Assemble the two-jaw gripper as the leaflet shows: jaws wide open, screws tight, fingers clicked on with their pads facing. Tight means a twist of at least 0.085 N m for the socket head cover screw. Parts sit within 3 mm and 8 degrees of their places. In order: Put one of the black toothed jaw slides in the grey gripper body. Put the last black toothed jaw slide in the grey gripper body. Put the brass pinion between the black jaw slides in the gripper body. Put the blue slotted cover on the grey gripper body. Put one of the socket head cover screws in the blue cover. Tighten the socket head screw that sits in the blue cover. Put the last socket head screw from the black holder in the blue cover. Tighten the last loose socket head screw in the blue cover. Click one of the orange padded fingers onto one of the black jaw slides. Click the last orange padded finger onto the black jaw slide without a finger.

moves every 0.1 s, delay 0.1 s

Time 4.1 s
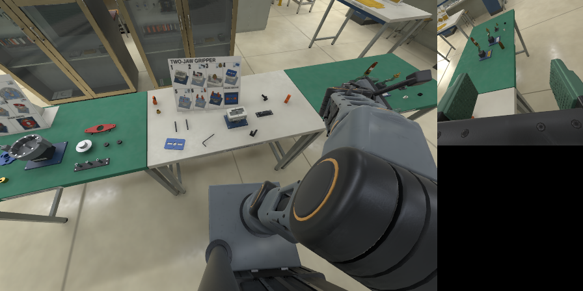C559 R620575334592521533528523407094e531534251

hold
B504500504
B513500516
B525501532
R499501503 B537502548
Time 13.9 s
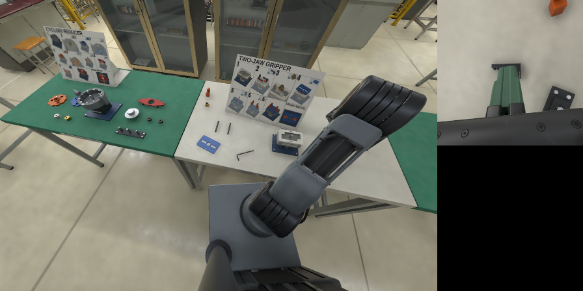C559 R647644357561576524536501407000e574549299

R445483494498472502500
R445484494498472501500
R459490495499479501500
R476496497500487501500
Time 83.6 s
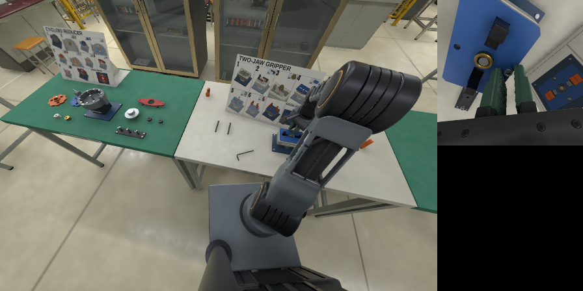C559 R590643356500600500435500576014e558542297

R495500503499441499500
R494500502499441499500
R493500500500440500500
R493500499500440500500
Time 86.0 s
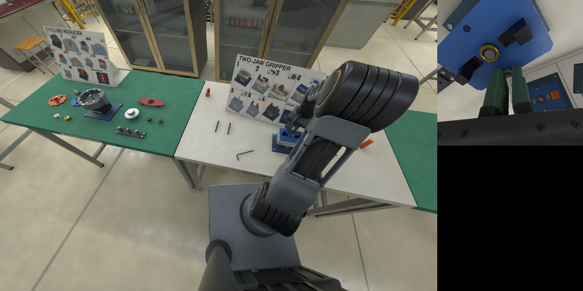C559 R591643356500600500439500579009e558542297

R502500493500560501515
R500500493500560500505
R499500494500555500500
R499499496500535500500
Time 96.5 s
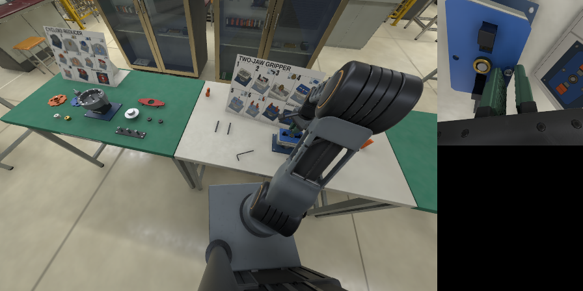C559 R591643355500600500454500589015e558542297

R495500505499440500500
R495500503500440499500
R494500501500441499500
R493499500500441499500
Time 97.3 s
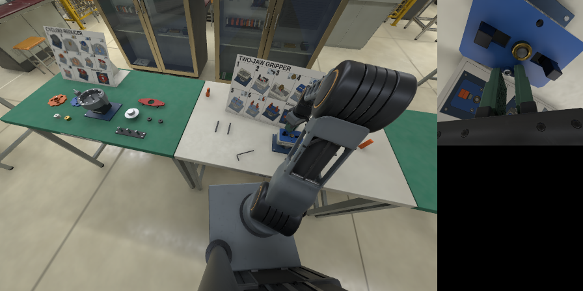C559 R586643356500600500424500436015e556541296

R497500495500440500500
R499500494500444500500
R499500496500465499500
R500499499500492499500
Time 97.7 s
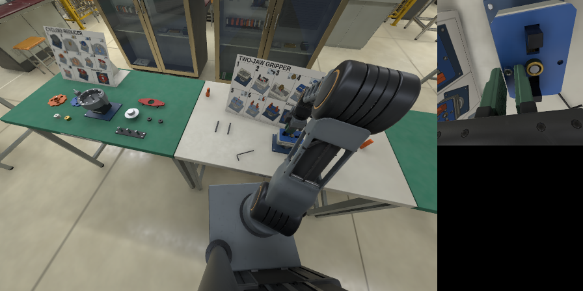C559 R585643354500600500496500400010e556540295

R501499503500523500500
R502499505500547501500
R503500505500558501500
R505500505500560501500
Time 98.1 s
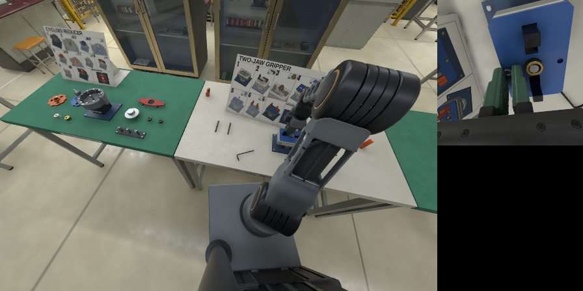C559 R585643355500600500455500411009e556541296

R506500503501560500500
R506500502501560500500
R506500500500560500500
R506500500500559501500
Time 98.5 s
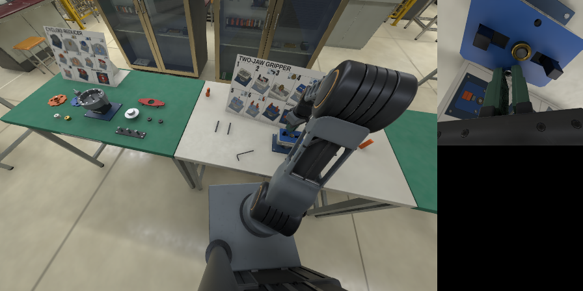C559 R588643357500600500402500480009e557542297

R505500499500559501500
R505500498500560500500
R505500497500560500500
R504500496501560500500
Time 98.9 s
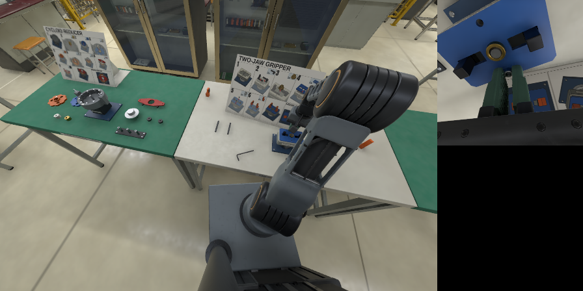C559 R590643356500600500423500563010e558542297

R503500495501560500500
R501500494500560501500
R500500494500560501500
R500500495500556500500
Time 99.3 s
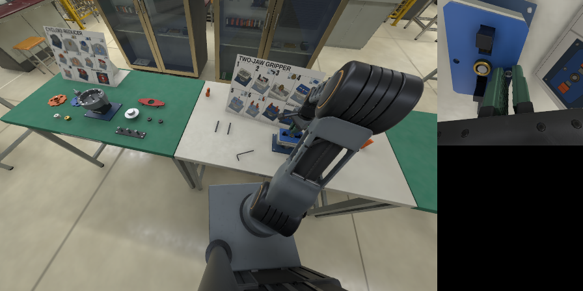C559 R591643354500600500501500600010e558541295

R500500497500535500500
hold
R500500500500502500500
hold
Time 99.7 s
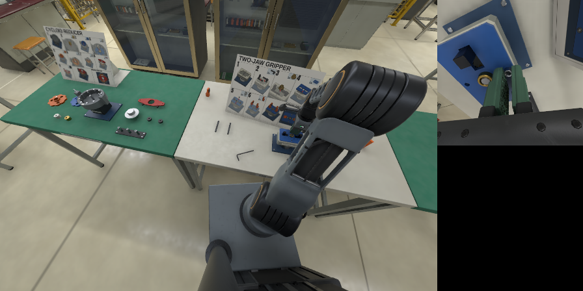C559 R591643353500600500542500591009e558541295

hold
R500500500500500500514
R500500500500500500506
hold
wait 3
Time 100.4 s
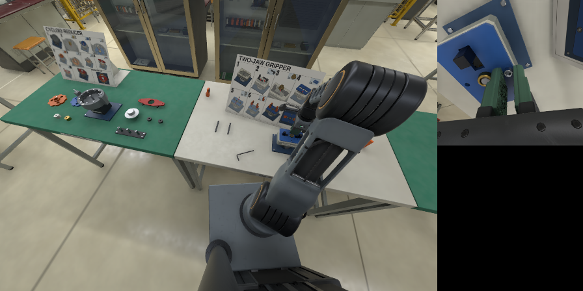C559 R591643353500600500542500591015e558541295

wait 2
R501496500500498500500
R501493500500493500486
R502494502499477500500
R501497504499461499500
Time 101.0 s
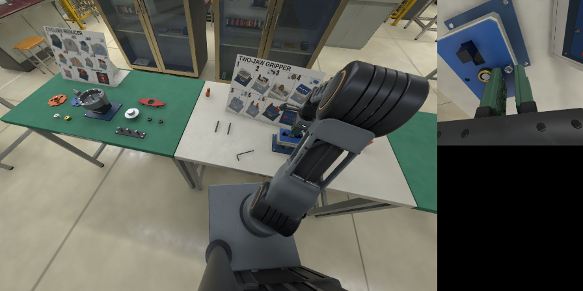C559 R591641353500600500527500596015e558541294

R500499505499453499500
R499500504499452499500
R499500504498452499500
R498500504498451499500
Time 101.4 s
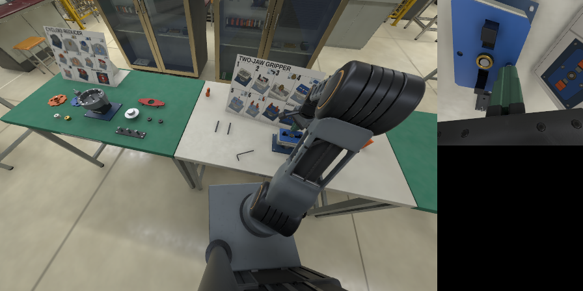C559 R591641355502600499458502591000e557541296

R498500503499451500500
R497500502498452500500
R497501501498452500500
R496502501498454500500
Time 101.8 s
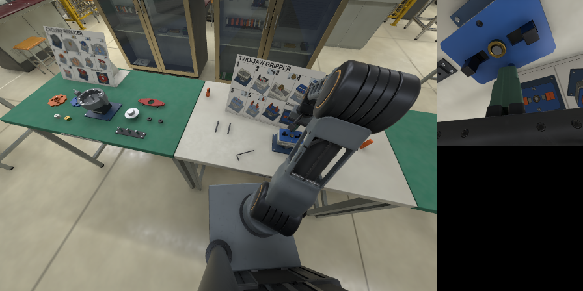C559 R590641356502600498408503539000e557542296

R498505500499468500500
R499508501500483500500
R500509501
R501512502499500500500
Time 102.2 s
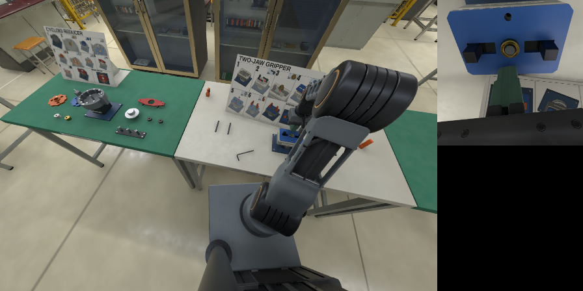C559 R589642356503600498400503508000e557542298

R502514502499508500500
R503515502501517500500
R505515502502533499500
R506515501502548499500
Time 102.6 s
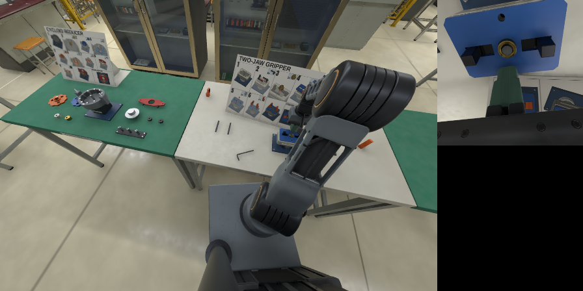C559 R590642357502600497406503533000e558542298

R506515501502554499500
R506515501502554498500
R505512500502547498500
R504509500502538498500
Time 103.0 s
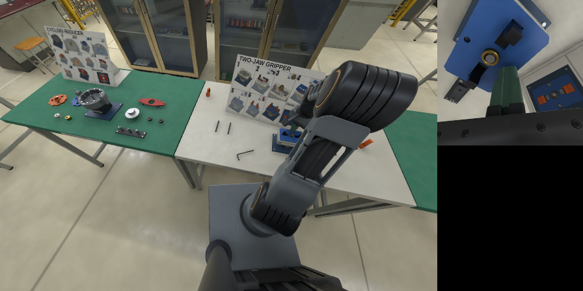C559 R591642355501600497452503588000e559542298

R504502500502526498500
R503496500501516498500
R502495500
R500495499501503499500
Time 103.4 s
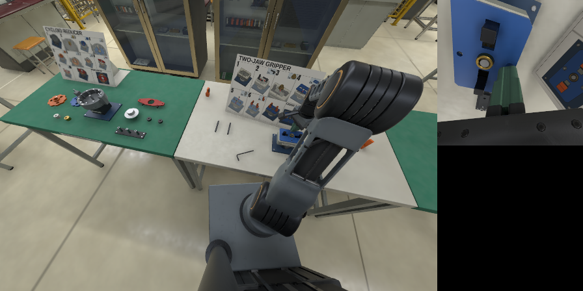C559 R591641354502600497476503597000e557541295

hold
hold
R500494500
R501487499500499500500
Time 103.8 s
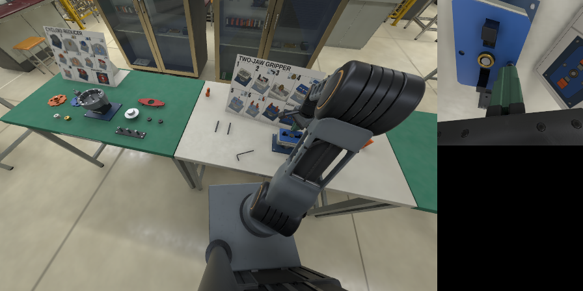C559 R591640354503600498477503597000e557541294

R509482497501495499500
R519482493503489498530
R530491488502482499500
R538502484500476499500
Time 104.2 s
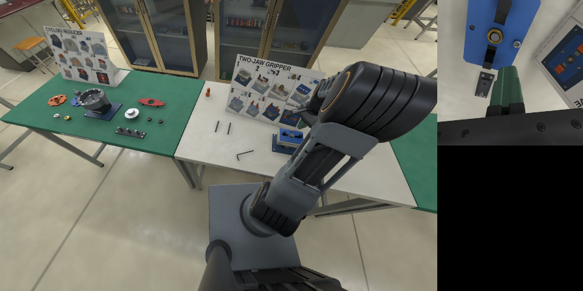C559 R599633351504600501462500592002e558539290

R543511483498473500500
R545516481498471500500
R546520481498470500500
R546522481498470501500
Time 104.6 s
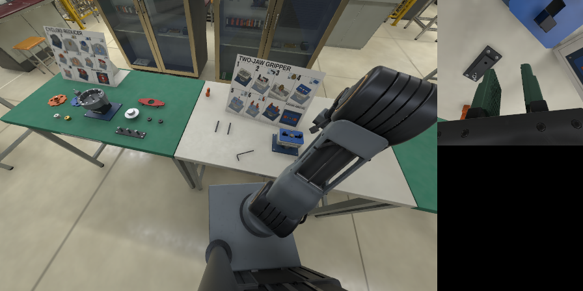C559 R618639343503600501427501568030e567543292

R543523482498471501500
R539523483499473500500
R533520486500478500500
R525517489500483500500
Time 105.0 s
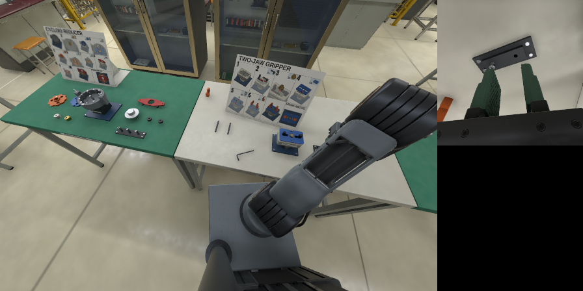C559 R635649336500600501406500535030e580550294

R516514493499488500500
R509510496499493500500
R505505499500497500500
hold
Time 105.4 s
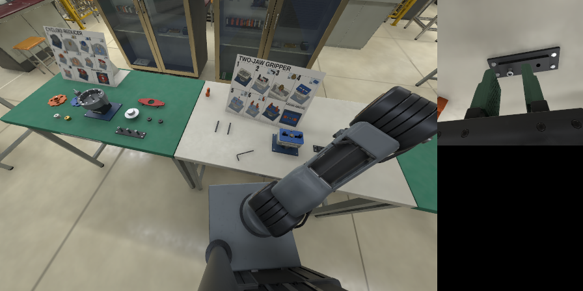C559 R640653334500600500403500523030e584554294

hold
hold
R500508500500500500492
R500515501
R500518501
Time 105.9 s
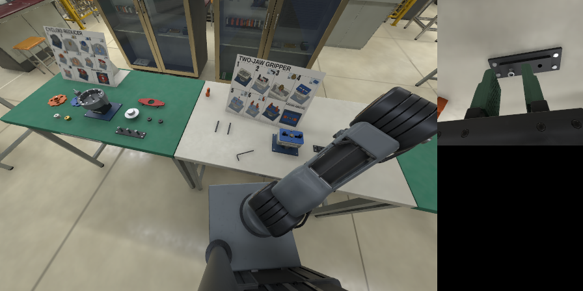C559 R640655334500600500403500523030e585555295

R500515500
R500509500
R500503500
hold
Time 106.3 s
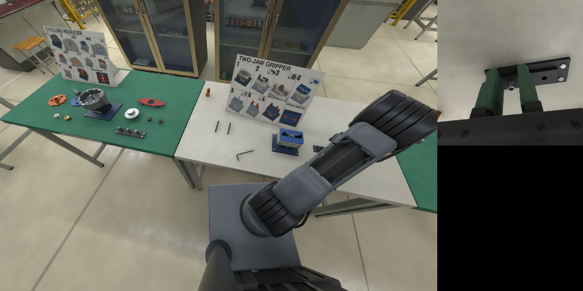C559 R640661334500600500403500523022e587557296

R500500500500500500478
hold
hold
hold
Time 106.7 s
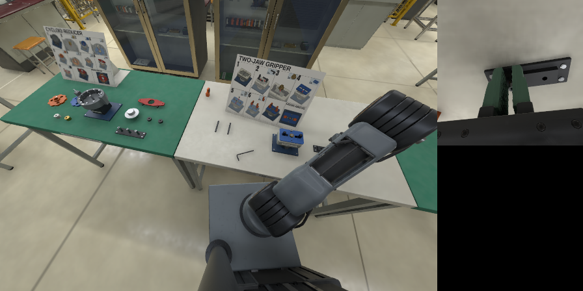C559 R640661334500600500403500523009e587557296

hold
hold
R500492500
R499483500500499499500
R495472501501494498500
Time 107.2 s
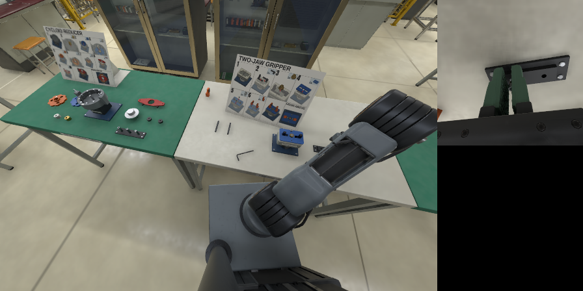C559 R640657334500600500403500522009e585555295

R489464502502489497500
R480463503502481496500
R472469503501473497500
R467475504500468498500
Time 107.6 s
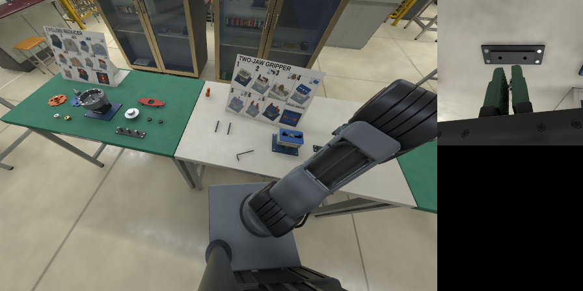C559 R632642335505600504400505495009e574545290

R465479504499466498500
R464483504499465498500
R464487504498465498500
R465490504498465498500
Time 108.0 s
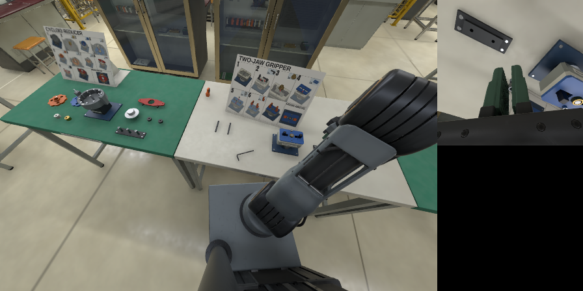C559 R616635337506600505417508445009e562539285

R465492504498465499500
R465494504498465499500
R466496504498465499500
R467499504498467500500
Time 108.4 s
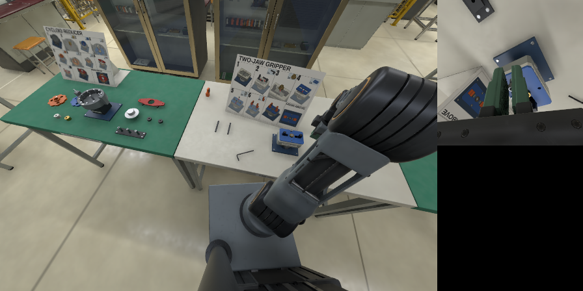C559 R601632339505600505456507410009e554536281

R470503503497470501500
R476506502497475501500
R481509502497480502500
R487510501497487502500
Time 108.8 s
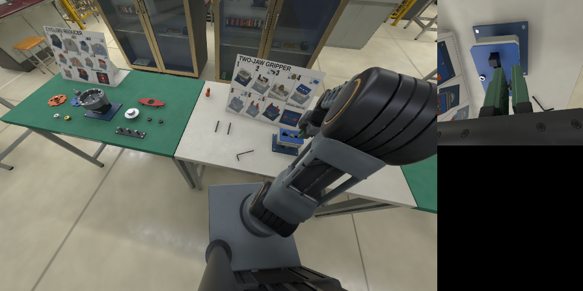C559 R590634340502600503493503400009e551535281

R493511500497493502500
R497507500
hold
hold
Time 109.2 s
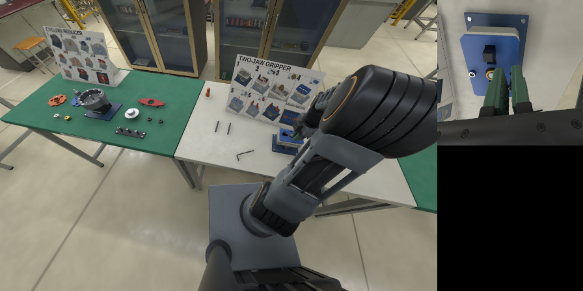C559 R588637340500600500500500400009e552536283

R501500500500500500500
hold
R500500500
hold
R499502500
R499505500
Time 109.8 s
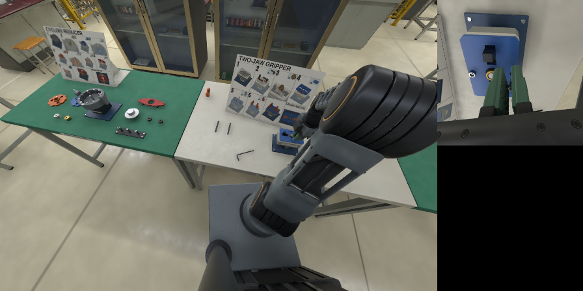C559 R588637340500600500500500400009e552536283

R499507500
R500506500
R500505500
R500505500
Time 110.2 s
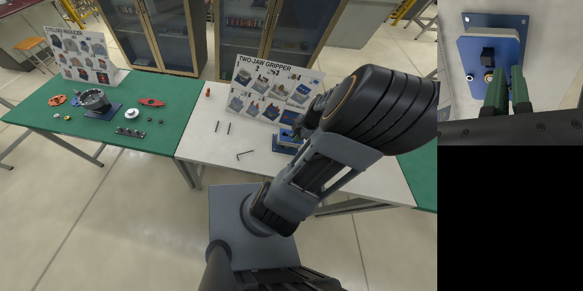C559 R588640340500600500500500400009e553536285

R500505500
R500505500
R500505500
R500505500
